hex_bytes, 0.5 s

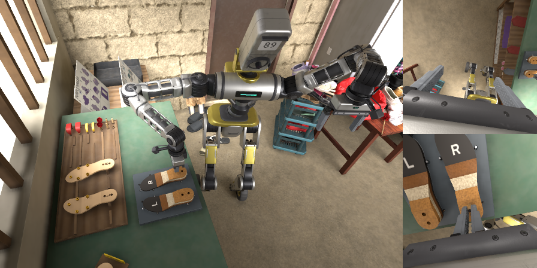R -55 919 652, 0 100 0, -30 0 95, 7. L 497 557 591, 0 100 0, -100 0 -4, 110. Base. Camera 1787, 5 72 69, 100 -6 0

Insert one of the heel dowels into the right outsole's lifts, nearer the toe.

7FC8058BD800800800FF3800800800800800800000800800800
